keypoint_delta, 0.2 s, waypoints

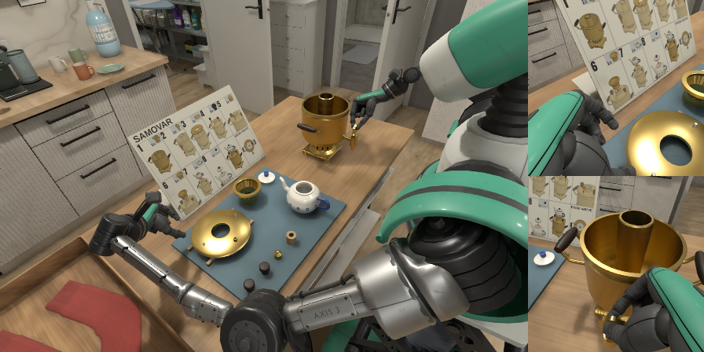R 281 539 870, -34 85 -40, -74 2 67, 0, tips 16 39 124, 16 55 125, 6 45 63, -10 43 56, -22 41 51. L -262 580 494, 49 83 25, 45 0 -89, 32, tips 15 -15 124, 15 -79 125, 6 -44 74, -10 -40 66, -21 -39 60. Base. Camera 699, -4 65 76, 100 6 0

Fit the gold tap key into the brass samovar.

R500506500t502510496i502490496m500500501r500500500l501499501 L500500500t500500500i500500500m500500500r500500499l501500499 B500500500
